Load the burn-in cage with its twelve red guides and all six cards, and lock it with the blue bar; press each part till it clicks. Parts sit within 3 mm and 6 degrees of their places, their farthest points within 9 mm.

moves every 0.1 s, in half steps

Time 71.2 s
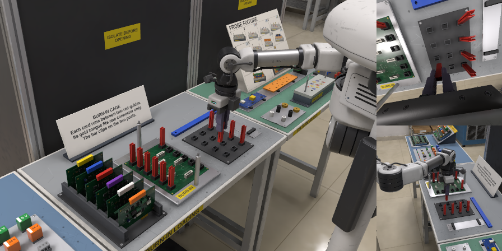C531 R531656509500600499564501577014e622590506

R397494483
R397496483
R397498483
R399498484500502500500
R404500484
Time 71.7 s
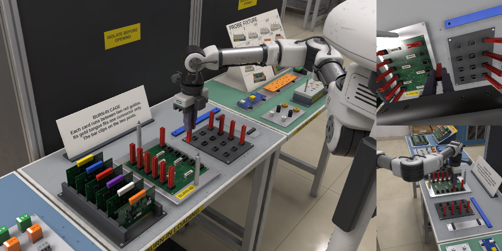C531 R506655505500600499565501576014e597590510

R420506487
R440512490
R466516496
R487518498
R500514500
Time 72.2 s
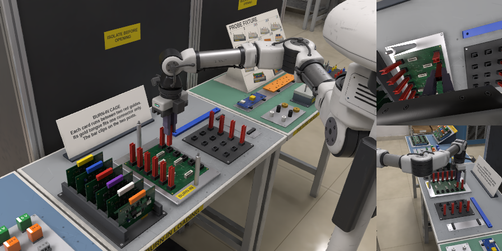C531 R493658503500600499565501576014e583592510

R500508500
hold
hold
hold
R501510499501500501500
R503518500e507518502
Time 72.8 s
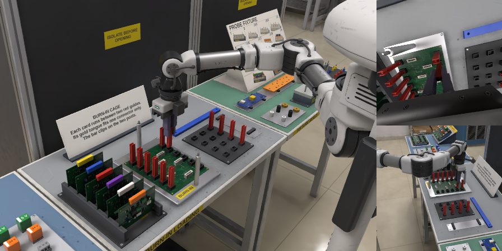C531 R493659503499600499565501576014e583593510

R501524501500500503500e504522502
R500524500
R500526500
R500526500
R500532500
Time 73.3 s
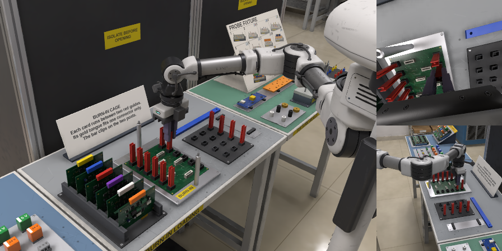C531 R493663503498600500565502576014e584596510

R500540500
R500540500
hold
hold
R500524500
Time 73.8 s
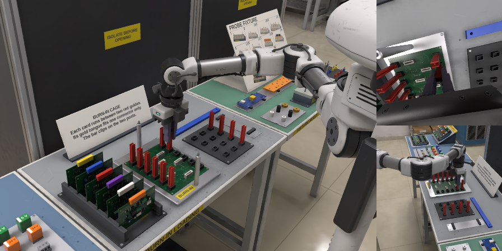C531 R493664503498600500565501576014e584597510

R500512500
R500504500
R500496500
R500494500
hold
hold
